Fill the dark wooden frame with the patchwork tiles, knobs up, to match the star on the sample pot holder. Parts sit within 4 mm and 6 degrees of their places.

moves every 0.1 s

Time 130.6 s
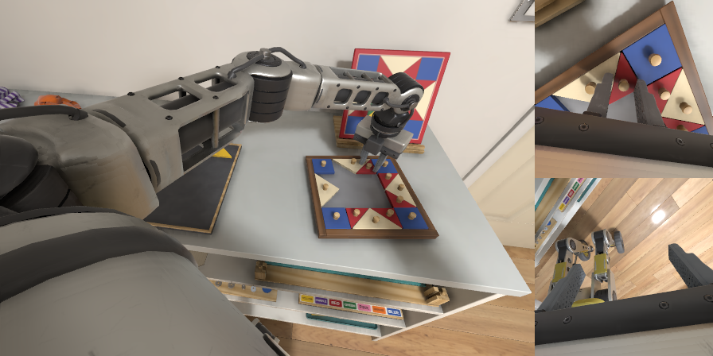C547 R595551229500600500578500437110e605508158 L570606358510599510572500431029e497539330 E539547

L500497500
L496488500
L489479500500499500500
L469480500500498501500
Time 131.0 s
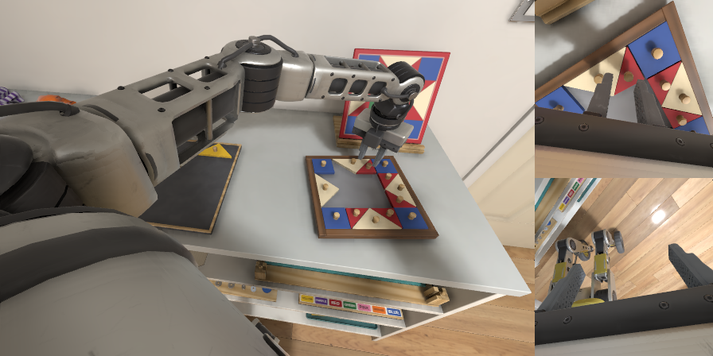C547 R595551229500600500578500437110e604508158 L567601358510599510573500431029e494536332 E539547

L450486499499497501500
L439492499499497501500
L435497498498497501500e436491514
L434499498498497501500e437493508
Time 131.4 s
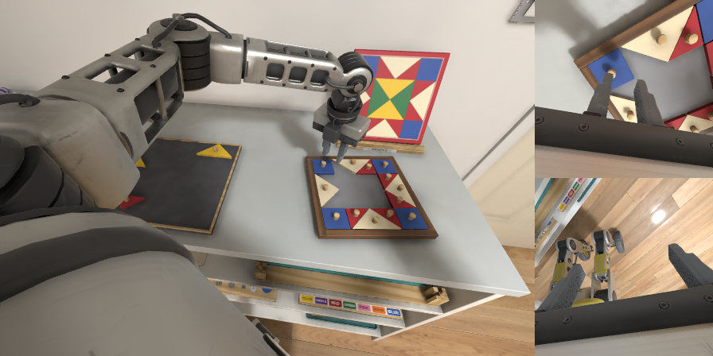C547 R595551229500600500578500437110e605508158 L539597357508599509576500435029e468532341 E539547

L434500498498497502500e438496502
Re499500500 L434501498498497502500e440498496
L434501498498497502500
L434501498498497502500
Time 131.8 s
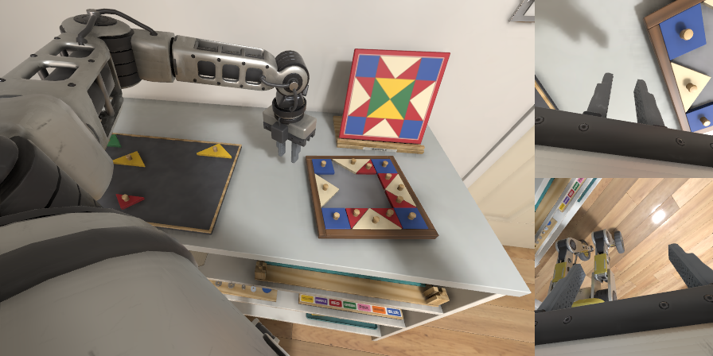C547 R595551229500600500578500437110e604507158 L514597356506599508578500438029e440530339 E539547

L434500498499497501500
L434501498499497501500
L435501498498497502500
L435500498498497502500
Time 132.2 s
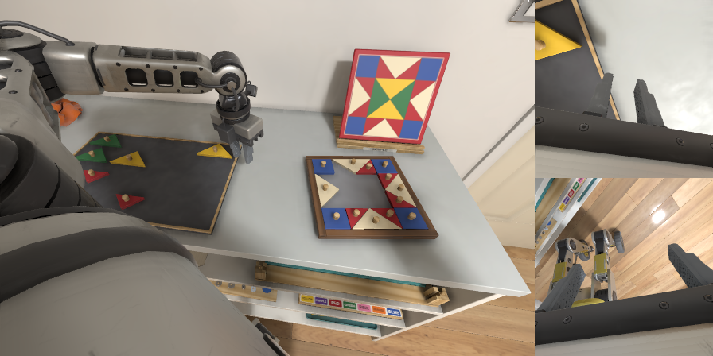C547 R595551229500600500578500437110e604507158 L481597355504600506582500442029e415531327 E539547

L435500498499497501500
L435500498499497501500
L435500498498497501500
L435501498498497502500e472506456
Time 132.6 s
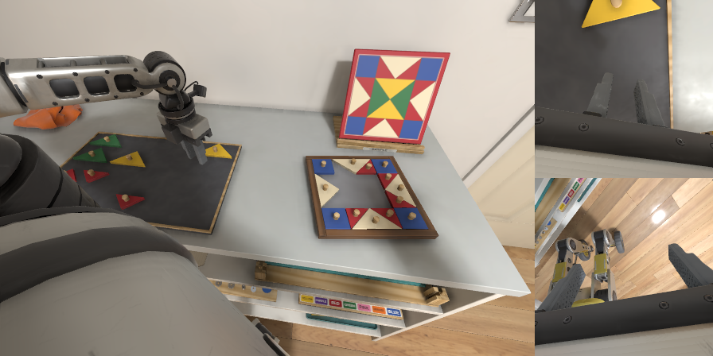C547 R595551229500600500578500437110e604507158 L455597354504600505584500446029e397532308 E539547

L435500498499497502500
L436500498499497501500
L435500498498497501500
L436500498498497501500
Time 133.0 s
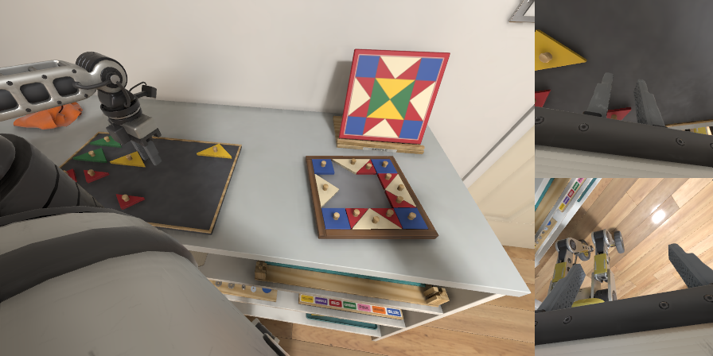C547 R595551229500600500578500437110e604507158 L423597353502600502587499450029e388533290 E539547

L436500499499497501500e493503475
L436501499499497501500e495504480
L436502498499497502500e497502486
L443504498499498502500
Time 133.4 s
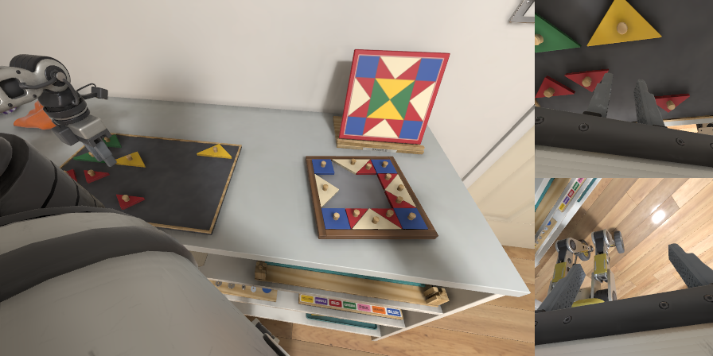C547 R595551229500600500578500437110e604508158 L398598352501600501589500454029e386535281 E539547

L453507498499498501500
L467510499
L482510500500499501500
L493506501
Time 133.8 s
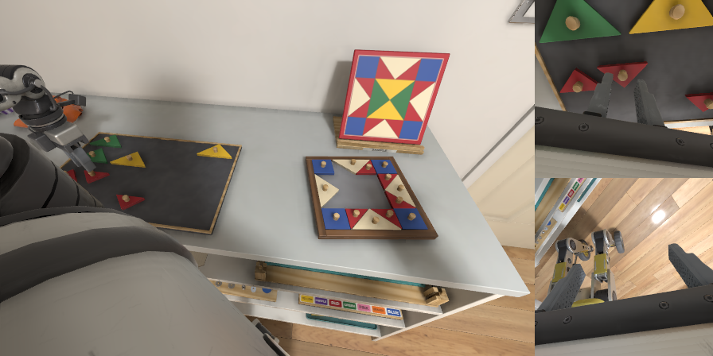C547 R595551229500600500578500437110e605508158 L382602352500600500590500456029e386535281 E539547

hold
hold
hold
hold
L500506500
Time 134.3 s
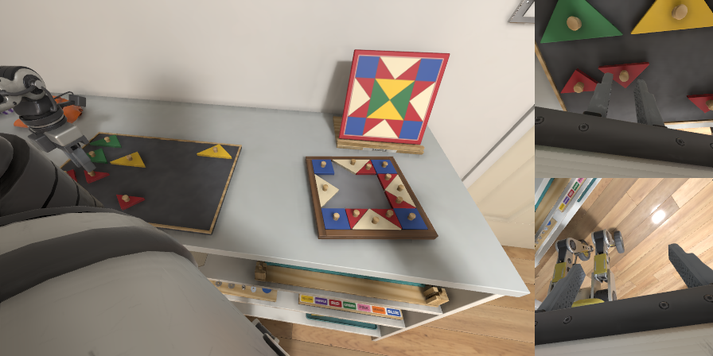C547 R595551229500600500578500437110e604508158 L382602352500600500590500456029e386535281 E539547

L500512500
L500513500
L500510500e500504501
L500507500e500505500
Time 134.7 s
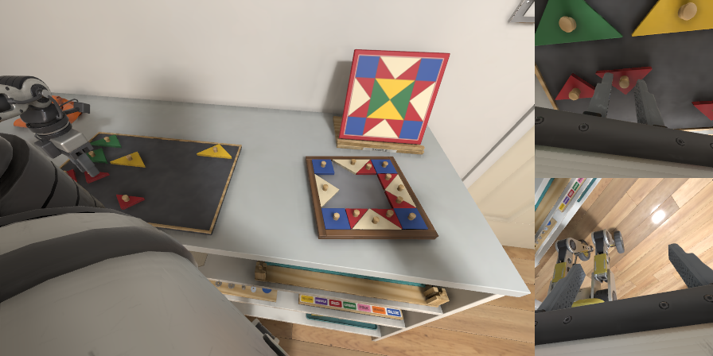C547 R595551229500600500578500437110e604507158 L382606352500600500590500456029e386535282 E539547

hold
L500501500
L500501500500500500471
hold
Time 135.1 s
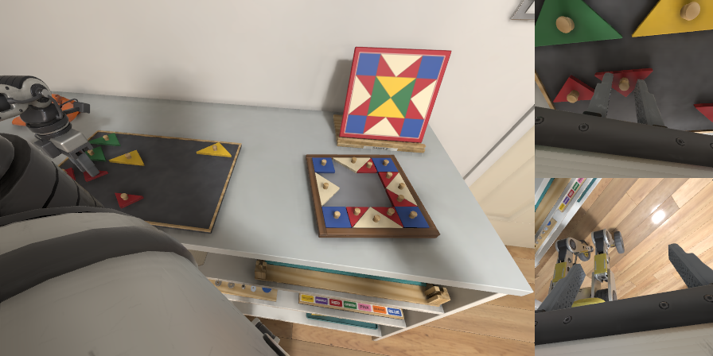C547 R595550229500600500578500437110e604507158 L382606352500600500590500456029e386535282 E539547

hold
hold
hold
hold
L502487500
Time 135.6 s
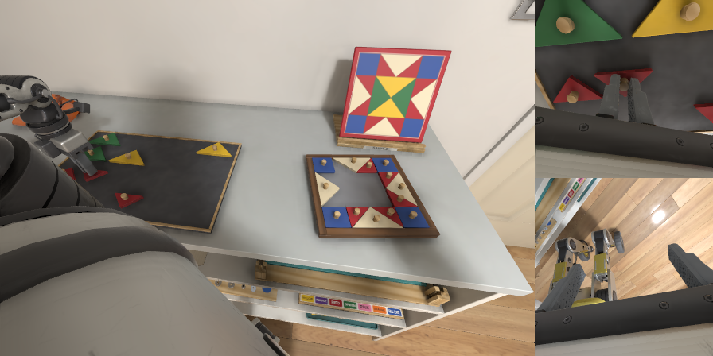C547 R595550229500600500578500437110e604507158 L382606352500600500590500456012e386535282 E539547

L508476500500501500500
L528475500500503500500
L548479501500505500500e500496501
L559487502499507500500e502501509
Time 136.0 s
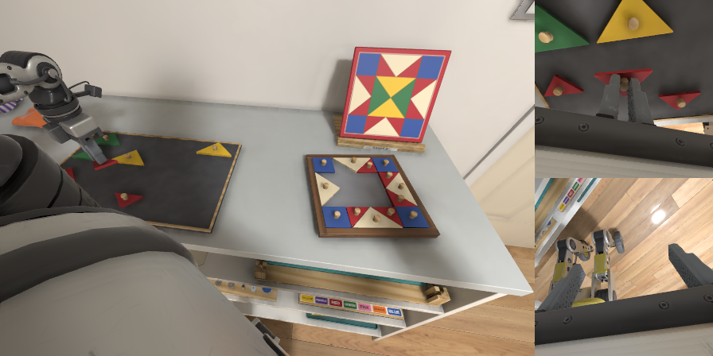C547 R595550229500600500578500437110e604507158 L394596352499600501588501452012e385532281 E539547

L563495502499507499500
L564499502500507499500
L564500502500507500500
L564500502500507500500
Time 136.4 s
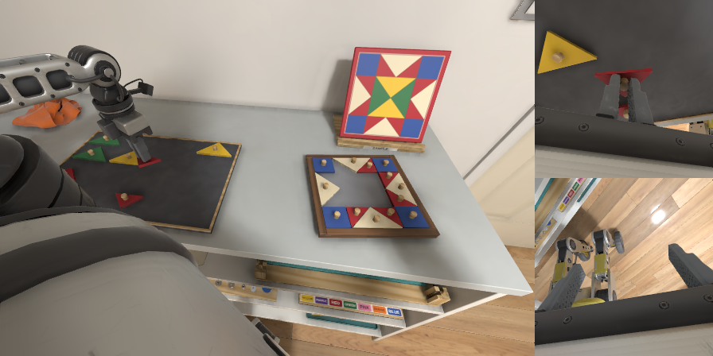C547 R595550229500600500578500437110e604507158 L426595353499600500581501441012e388532290 E539547

L564500502500507499500e515501535
L564500502500507499500e519503538
L563500501500507499500
L563500502500507499500
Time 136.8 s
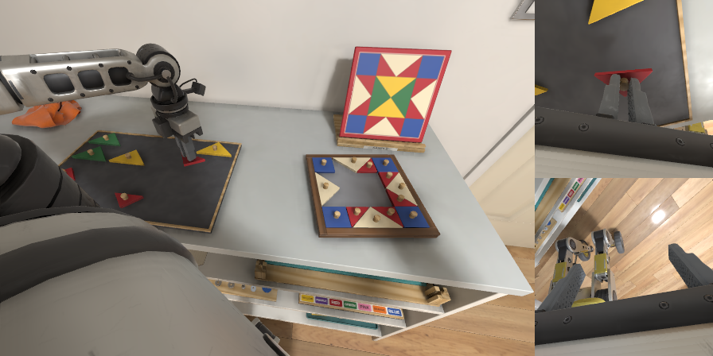C547 R595550229500600500578500437110e604507158 L450595354500600500575501434012e396532307 E539547

L564500502500507500500
L564500502500507500500
L563500502500507499500
L563500502500507499500e548498536
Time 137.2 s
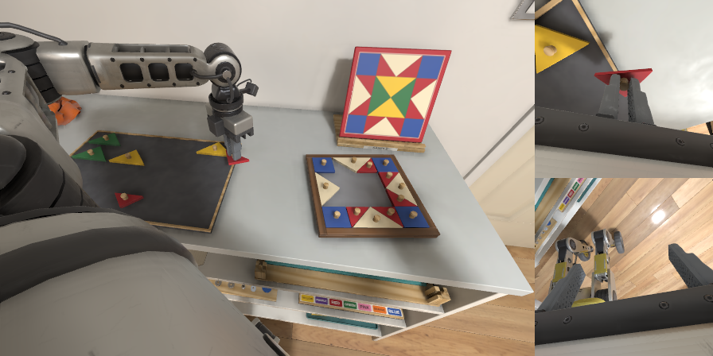C547 R595550229500600500578500437110e604507158 L482595355500600500566500425012e414531326 E539547

L564500502500507500500e551497532
L564500502500507500500e555498527
L563500501500507499500e557499521
L563500502501507499500
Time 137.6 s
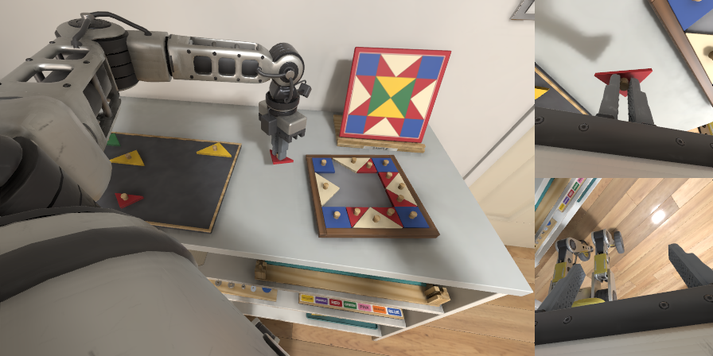C547 R595550229500600500578500437110e604507158 L507595356499600499559500419012e439531338 E539547

L564500502501507499500
L564501502500507500500
L562502502500507500500
L555504502501506499500
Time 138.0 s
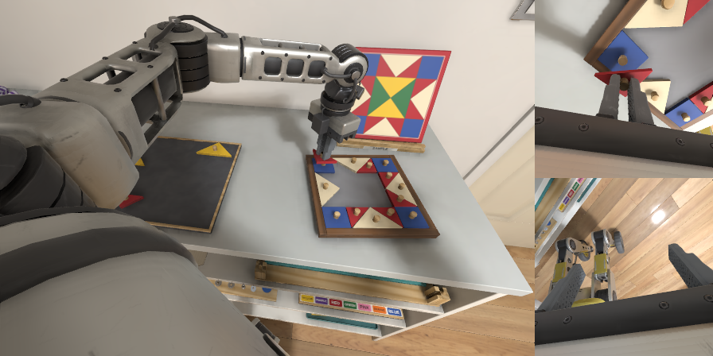C547 R595550229500600500578500437110e604507158 L539596356499600499549500413012e467532341 E539547

L545506502501505499500
L530508501500504499500
L516508501
L506505502
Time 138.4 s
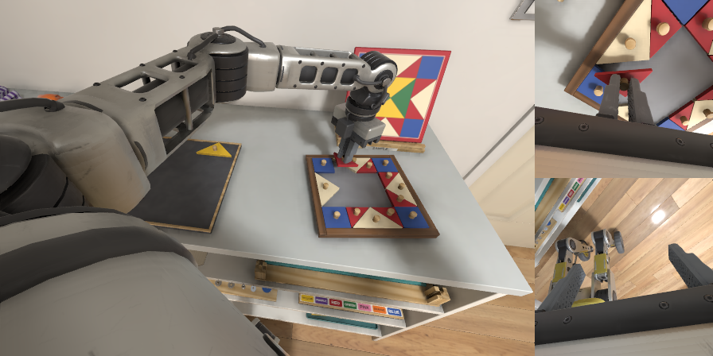C547 R595550229500600500578500437110e604507158 L550599357500600499545499411012e482535337 E539547

hold
hold
hold
hold
L500506500
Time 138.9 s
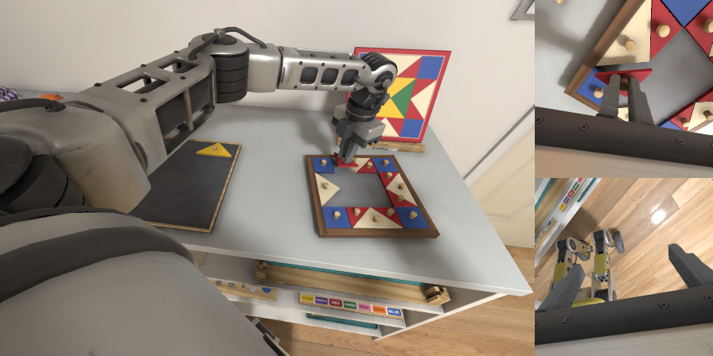C547 R595550229500600500578500437110e604507158 L551599357500600500545500411012e482535337 E539547

L500512500
L500513500
L500509500
L499506501
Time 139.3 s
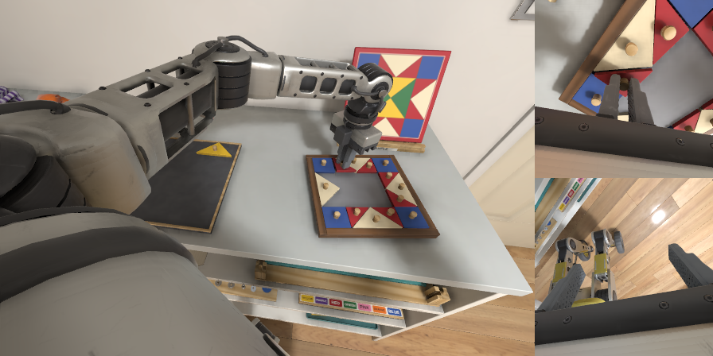C547 R595550229500600500578500437110e604507158 L551604357500600500545500411012e482537337 E539547

L499505502
L500504502
L500503501
L500501500
hold
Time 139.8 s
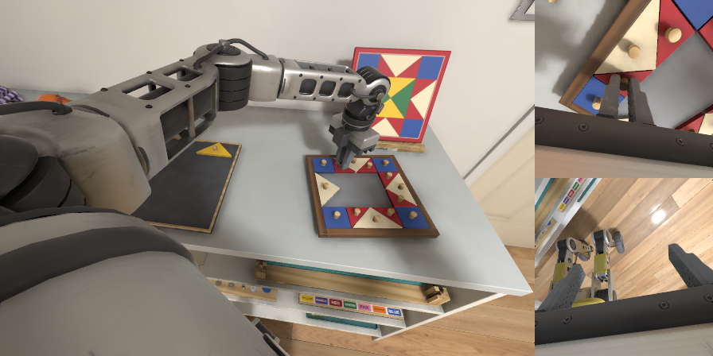C547 R595550229500600500578500437110e604507158 L550606358500600500545500411012e483538337 E539547

hold
L500501500500500500517
hold
hold
hold
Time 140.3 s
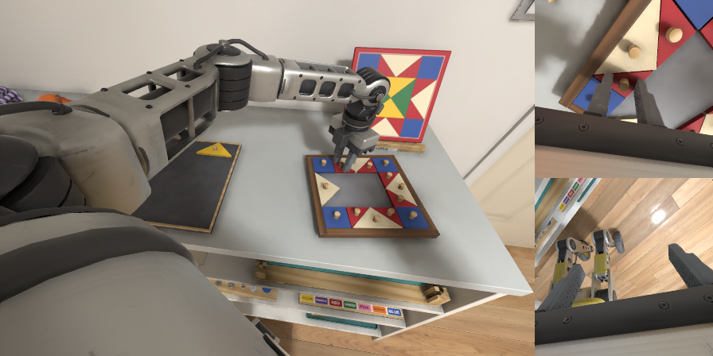C547 R595550229500600500578500437110e604507158 L550606358500600500545500411029e483538337 E539547

L499493500
L495482500
L480477499500501500500
L457481499500502500500
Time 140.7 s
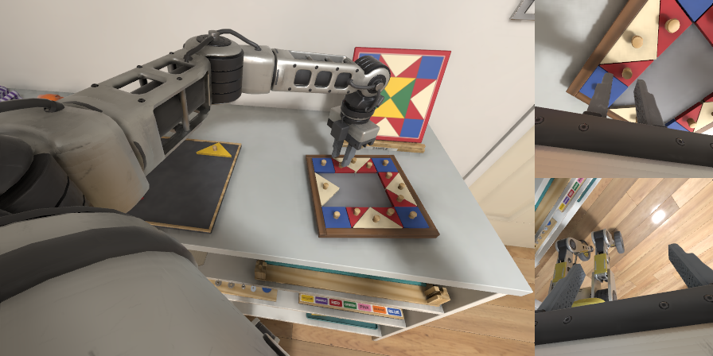C547 R595550229500600500578500437110e604507158 L548601357500600500545500411029e477535339 E539547

L442488499500502500500
L436494498500502500500
L435498497499502501500
L434500498499503501500e438495492
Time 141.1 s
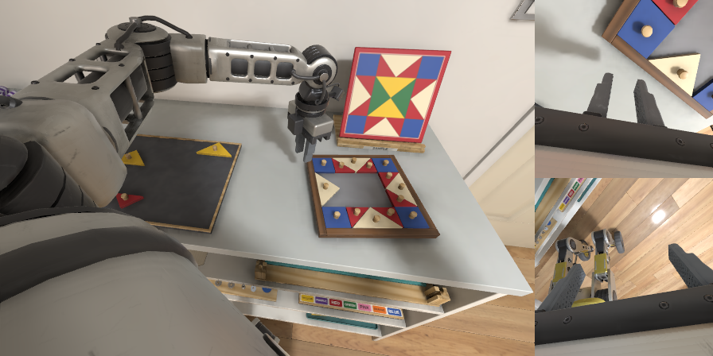C547 R595550229500600500578500437110e604507158 L520596356500600501542500409029e450532341 E539547

L434501498
L435500498500502501500
L435501498499503501500
L435500498499503500500
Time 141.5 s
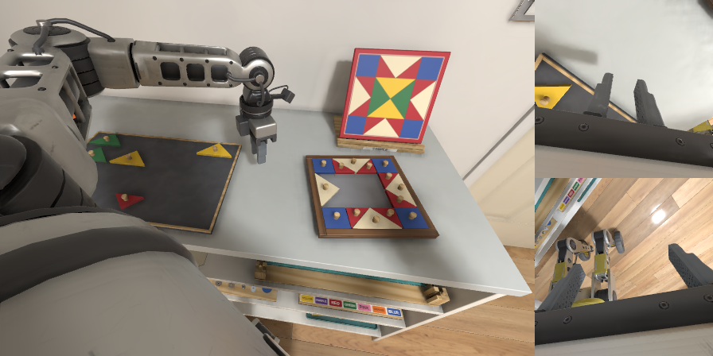C547 R595551229500600500578500437110e604507158 L494596356500600501539501408029e423532332 E539547

L435500498500502500500
L435500498500502501500
L435501498499502501500e459502459
L435501498499502501500e465503457
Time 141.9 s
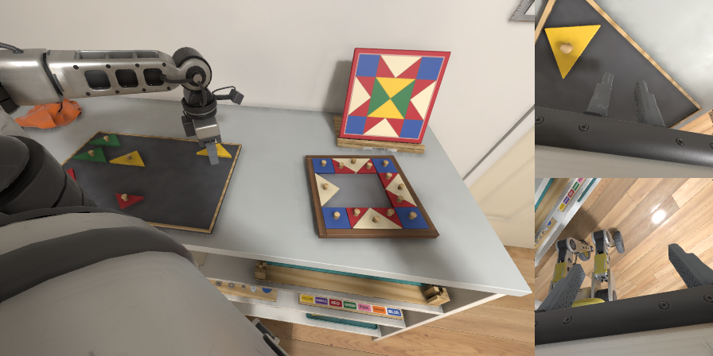C547 R595550229500600500578500437110e604507158 L462596355500600500535500406029e402531315 E539547

L436500498500502501500e470502457
L436499498500502500500e475502457
L436500498500502500500e480502460
L436500498500503501500e484500463
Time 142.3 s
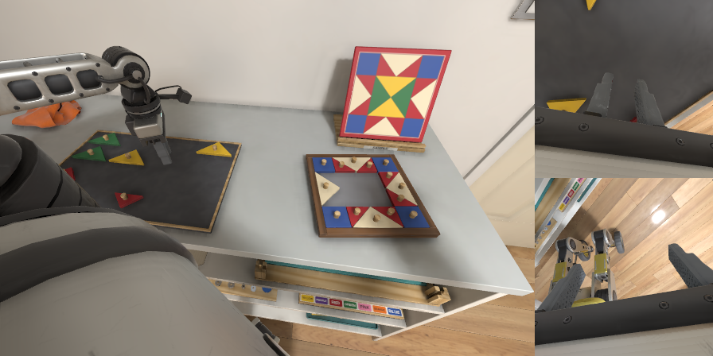C547 R595549229500600500578500437110e604507158 L436595354501600500533500405029e390532296 E539547

L436500498500503501500e488500467
L436500498e491500471
L435500498500502500500e494500477
L435500498500503501500e496499483
